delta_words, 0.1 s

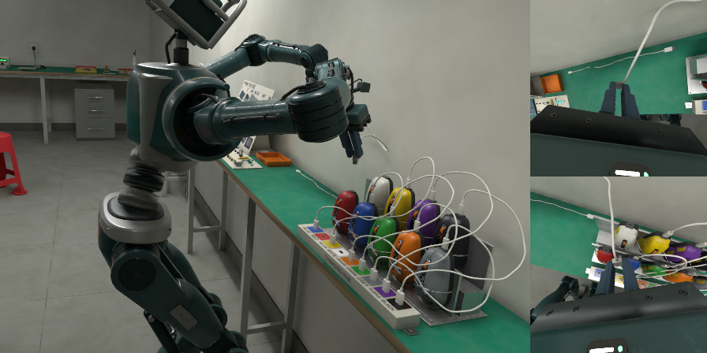R 236 255 1124, 41 88 23, 73 -16 -67, 15. L 200 234 1420, 29 89 35, -5 38 -93, 11. Base. Camera 1307, 2 28 96, 100 -7 0

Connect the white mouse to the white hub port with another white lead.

R right 0 tipaway 0 close 15 L right 0 tipaway 0 close 11 B470472454
